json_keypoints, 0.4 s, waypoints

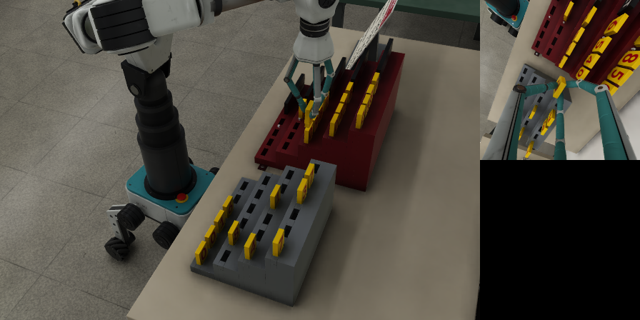R 593 -87 1023, 1 0 -100, 99 15 0, 16, tips 0 -11 200, 14 8 200, -14 8 200. Base. Camera 984 -941 1772, -41 59 -70, 85 53 -5
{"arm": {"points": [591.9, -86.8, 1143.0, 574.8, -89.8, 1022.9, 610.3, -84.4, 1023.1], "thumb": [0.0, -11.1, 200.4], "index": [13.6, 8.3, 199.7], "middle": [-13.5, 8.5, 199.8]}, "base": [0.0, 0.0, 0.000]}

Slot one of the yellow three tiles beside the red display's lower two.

{"arm": {"points": [517.6, 10.2, 1084.0, 507.2, 8.9, 964.0, 528.3, 12.1, 964.0], "thumb": [0.0, -1.9, 197.6], "index": [11.6, 1.2, 198.0], "middle": [-12.6, 2.3, 198.8]}, "base": [-0.1, -0.2, 0.000]}
